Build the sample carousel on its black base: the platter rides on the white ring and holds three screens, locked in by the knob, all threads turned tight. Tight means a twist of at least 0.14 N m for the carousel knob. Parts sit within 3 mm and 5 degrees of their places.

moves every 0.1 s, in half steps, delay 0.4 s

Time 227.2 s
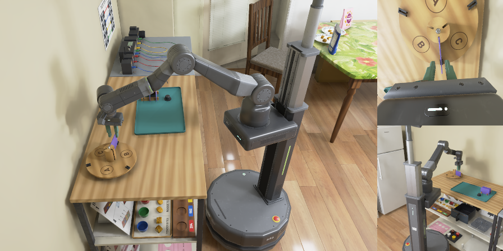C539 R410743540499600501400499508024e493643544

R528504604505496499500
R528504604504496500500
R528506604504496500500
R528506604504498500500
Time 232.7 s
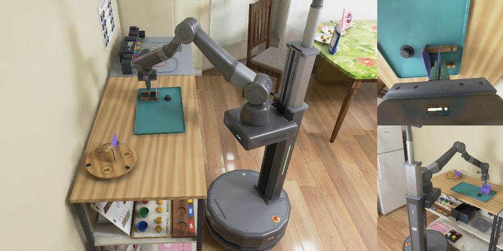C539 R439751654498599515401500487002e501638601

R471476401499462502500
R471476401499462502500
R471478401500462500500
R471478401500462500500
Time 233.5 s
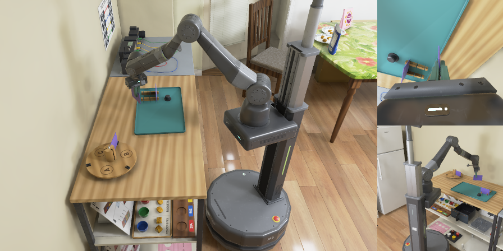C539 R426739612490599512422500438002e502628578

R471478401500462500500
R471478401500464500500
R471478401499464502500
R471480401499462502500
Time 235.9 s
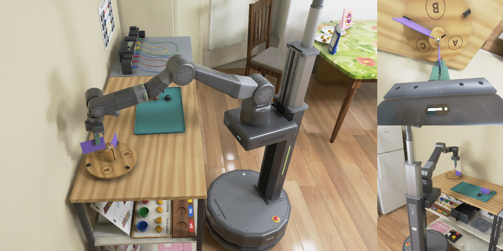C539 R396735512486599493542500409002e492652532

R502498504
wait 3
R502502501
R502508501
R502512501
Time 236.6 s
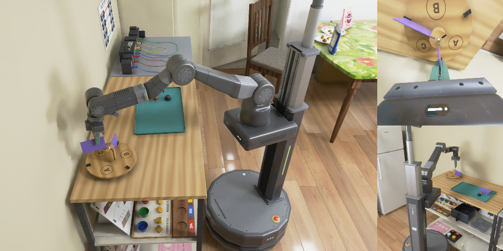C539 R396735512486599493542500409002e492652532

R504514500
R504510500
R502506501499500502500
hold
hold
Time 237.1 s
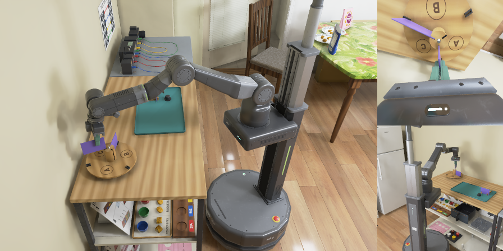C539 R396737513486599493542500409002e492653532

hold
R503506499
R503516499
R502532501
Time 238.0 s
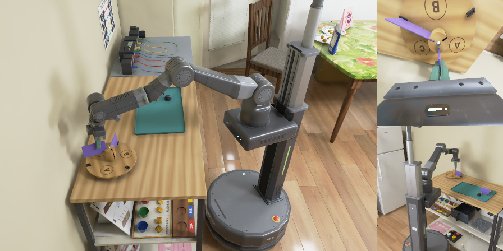C539 R396744512486599493542500409002e490656531

R502516501
R503510502
hold
hold
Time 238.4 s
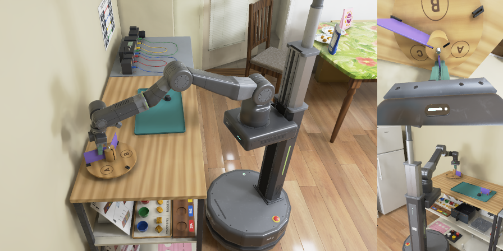C539 R396752512486599493542500409002e489660531

R502500501500500500522
hold
hold
hold
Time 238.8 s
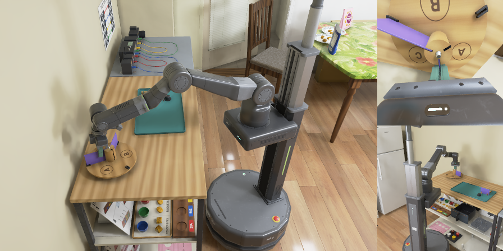C539 R396754513486599493542500409002e489661531

hold
hold
R503496499
hold
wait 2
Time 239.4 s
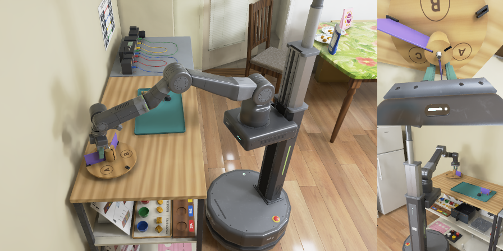C539 R396755513486599493542500409024e489661531

R502482501
R502464501
R502448504500498500500
R506442513500496500500
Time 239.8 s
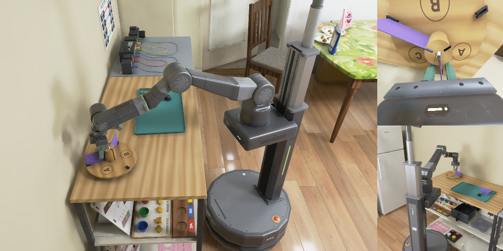C539 R396754513486599493542500409024e489661531

R515446537501492498500
R524456564501486498500
R534470586501480498500
R540482599501478498500
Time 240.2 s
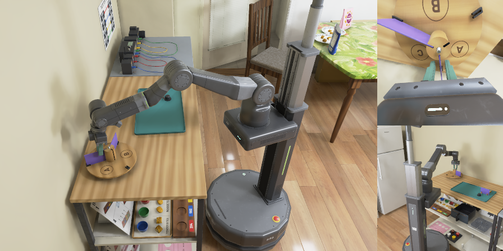C539 R396746513486599493543500410024e491655532

R542492605502476497500
R541498607502476497500
R539502606502476497500
R540502604502476497500
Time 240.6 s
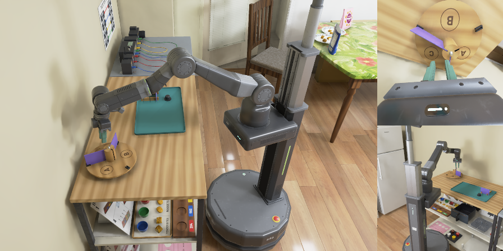C539 R403738531488599492555500417024e494642542

R542504605502476497500
R542506605504476498500
R540510604503476499500
R540510604503474499500
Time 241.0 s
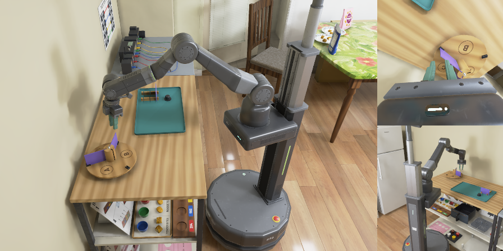C539 R410738552492599491568499427024e497635554

R542510605504476498500
R540510604504476498500
R540512604504476498500
R540510604503476499500
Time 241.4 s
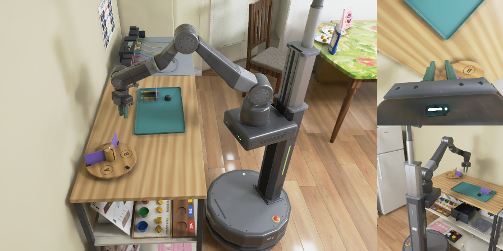C539 R419741578495600492582500443024e499631566

R540510604503476499500
R540508604504476500500
R542508605505476499500
R542506605505476499500
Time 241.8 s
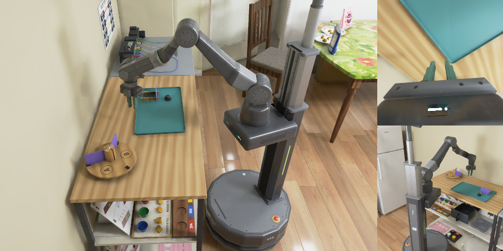C539 R427743598498600493590499457024e500631578

R540508604503476499500
R540508604503476499500
R539508606504476500500
R538508603504476500500
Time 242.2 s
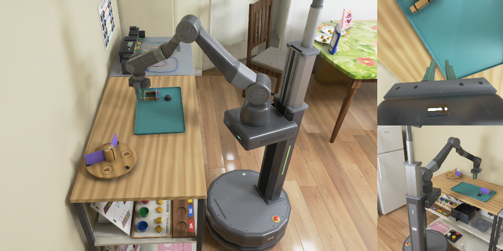C539 R435745621499600495597499474024e502632591

R538510596504478500500
R532512585504480500500
R523512558503486499500
R515512533502492501500
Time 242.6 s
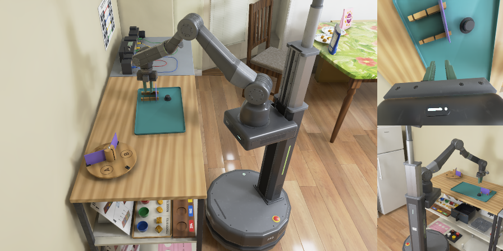C539 R443748645500600497600500492024e504635603

R508506514502496501500
hold
hold
hold
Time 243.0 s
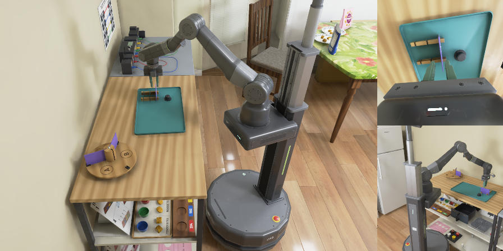C539 R449751661501600499600499505024e506638611

hold
hold
R502498497
hold
hold
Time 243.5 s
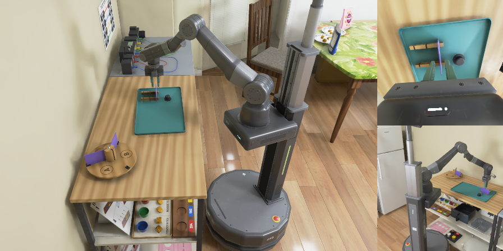C539 R450751662501600500600499506024e506639611

hold
R502510501
R502524501500498500500
R502536501
R503540499
R503532499
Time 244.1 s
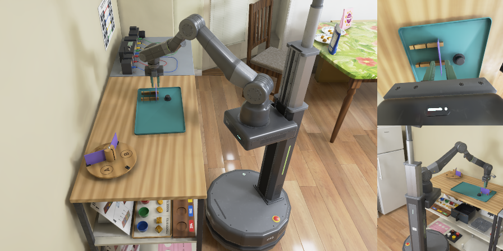C539 R450753662501600500600499506024e505639611

R503518499
R503506499
hold
hold
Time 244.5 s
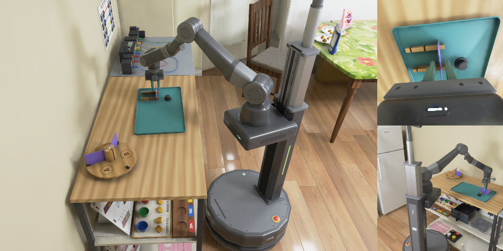C539 R450761662501600500600499507024e503644613

hold
R503498499500500500476
hold
hold
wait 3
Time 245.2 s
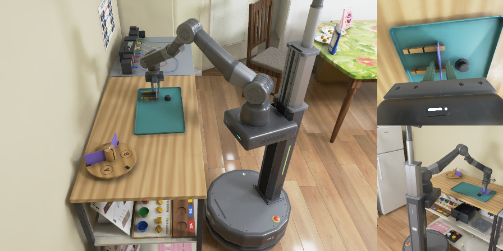C539 R450762662501600500600499507024e502645613

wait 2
R501482498
R502466497
R503452495501498503500
R500444488
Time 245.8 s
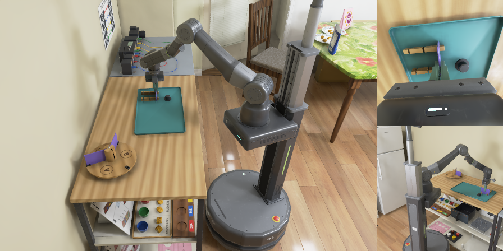C539 R450762662501600500600499507002e502645613

R493444465500494500500
R489454437499490497500
R486464415500486500500
R483470401500484500500
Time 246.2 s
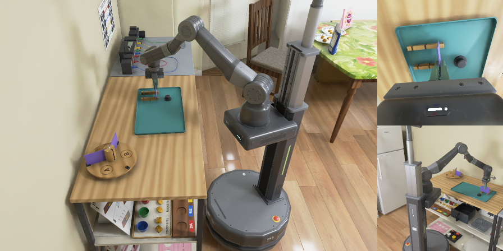C539 R450753661500600500600500508002e505639611

R482474395500482500500
R480480394500482500500
R482482395499484502500
R483484394497484501500
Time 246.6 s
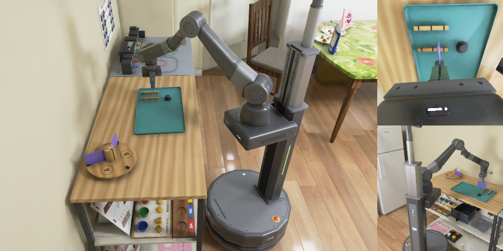C539 R446744644500600500598500518002e506631600

R483484394498482499500
R482486395500482500500
R480486394499482502500
R483486394499484502500
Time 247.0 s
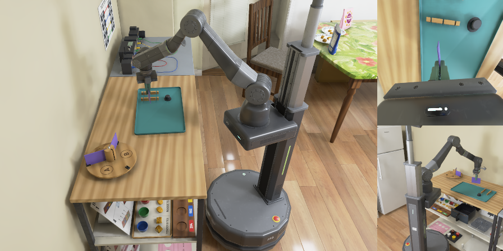C539 R441741621500600500595500531002e507625587

R483488394500484500500
R482488395500482500500
R480486394500482500500
R480486394500482500500
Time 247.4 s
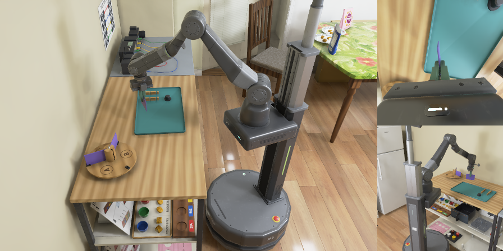C539 R437738597500600500590500543002e507623574

R483488394498482499500
R483488394497484501500
R483488394499484502500
R480488394499482502500
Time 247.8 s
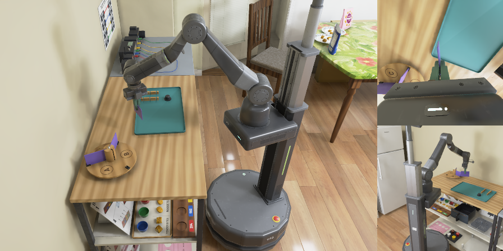C539 R432735571500600500583499556002e506623562

R480488394500482500500
R482488395500482500500
R482488395500482500500
R482490395497484501500
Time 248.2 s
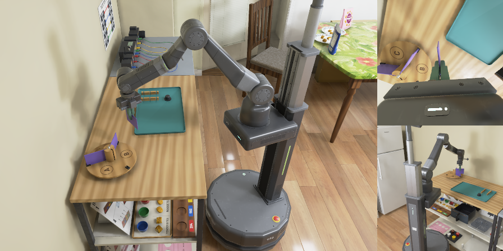C539 R428733551500600500576500565002e506625550

R482492395497484501500
R483496401500484500500
R487504417500486500500
R490510440499490502500
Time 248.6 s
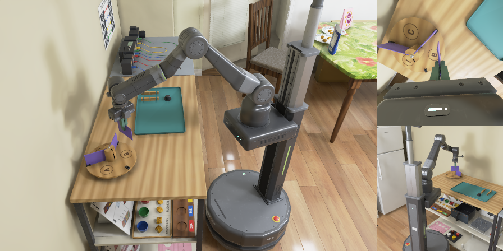C539 R423731528500600500566500575002e504630539

R494516468499494502500
R500518488
R501510498
hold
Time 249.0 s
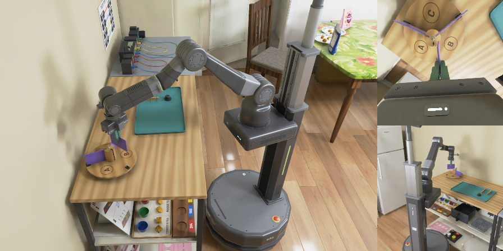C539 R419732509500600500558500581002e503637529

hold
hold
hold
hold
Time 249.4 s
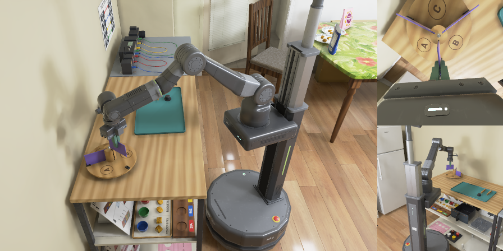C539 R419735508500600500558500582002e502639528

R501498503
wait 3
R502504501
R502508501
R503514502
R503514502
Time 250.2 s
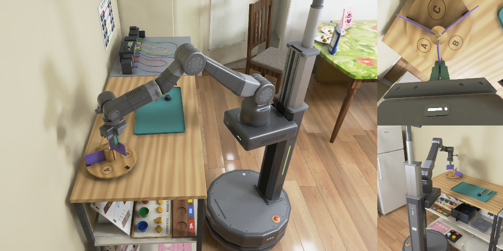C539 R419735508500600500558500582002e502639528

R502512501
R502506501
R502502501
hold
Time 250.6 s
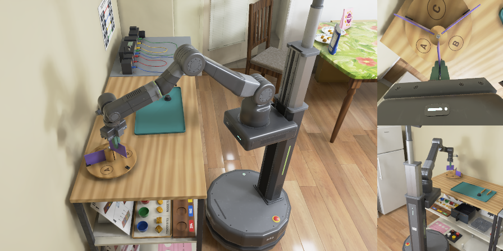C539 R419738508500600500557500582002e501640528

hold
R502506501
R502516501
R502530501
R502540501
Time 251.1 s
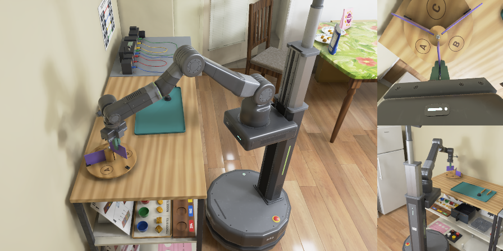C539 R419739508500600500558500582002e501640528

R502544501
R503542499500502500500
R503534499
R502526501
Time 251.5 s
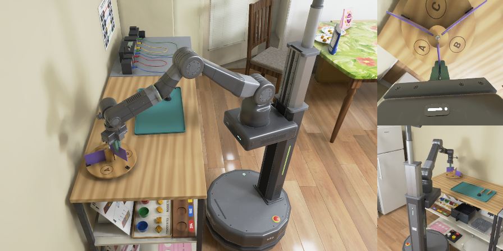C539 R419745508500600500557500582002e499643527

R502514501
R502508501
hold
R502500501
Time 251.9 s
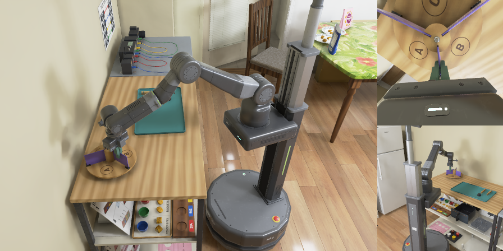C539 R419753508500600500558500581002e497648526

hold
hold
R502500501500500500522
hold
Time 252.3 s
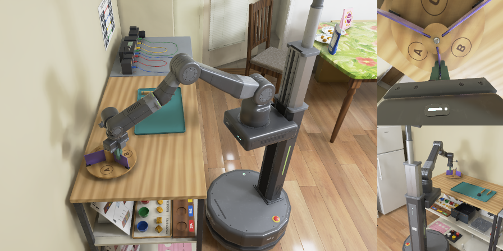C539 R419754508500600500558500581002e497648526

hold
hold
hold
hold
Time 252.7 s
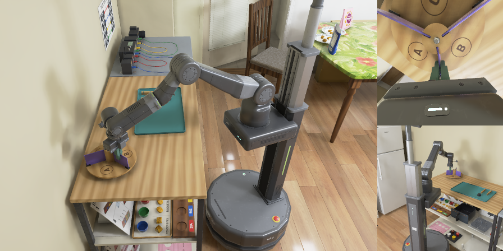C539 R419754508500600500558500581002e497648526

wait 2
R502482501
R502464501
R504444505
R506434513500500500528
R513444536
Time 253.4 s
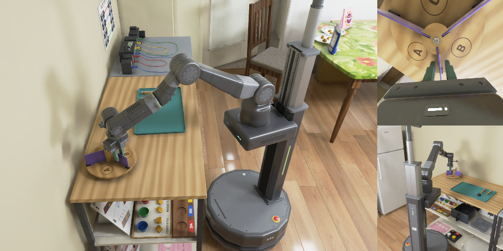C539 R419754508500600500558500581024e497648526

R521462562500502500500
R529482588500506500500
R535496601500506500500
R536508606500504500500
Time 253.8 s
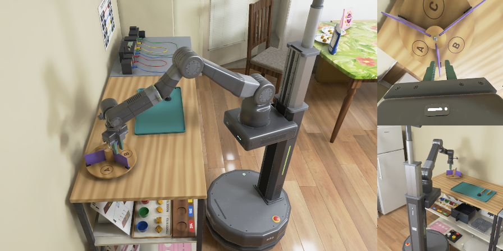C539 R420742512500600500558500581024e501640530

R537514605500504500500
R537518605500506500500
R535518603500506500500
R535518603500506500500
